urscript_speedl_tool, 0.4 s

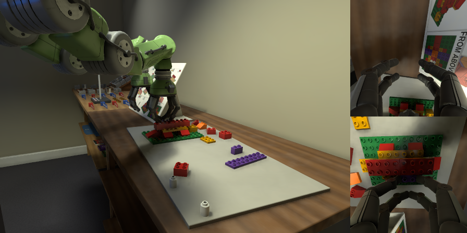R -42 208 837, 1 100 0, -91 1 -41, 25, tips 18 -20 146, 18 21 146, -18 5 141, -18 -5 141. L -141 193 1001, 0 100 0, 87 0 49, 41, tips 18 28 147, 18 -29 147, -18 -28 147, -18 29 147. Base. Camera 1018, 0 23 97, 100 0 0

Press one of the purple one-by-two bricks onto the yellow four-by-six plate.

speedl(in_tool([0.011, 0.007, 0.031, 0.00, 0.00, 0.00]), a=5) # right
rq_move(235) # right
set_thumb([0.000, 0.000, 0.000]) # right
set_index([0.000, 0.000, 0.000]) # right
set_middle([0.000, 0.000, 0.000]) # right
set_ring([0.000, 0.000, 0.000]) # right
speedl(in_tool([0.000, 0.000, -0.001, 0.00, 0.00, 0.00]), a=5) # left
rq_move(172) # left
set_thumb([0.000, 0.000, 0.000]) # left
set_index([0.000, 0.000, 0.000]) # left
set_middle([0.000, 0.000, 0.000]) # left
set_ring([0.000, 0.000, 0.000]) # left
set_base([0.000, 0.000, 0.000])
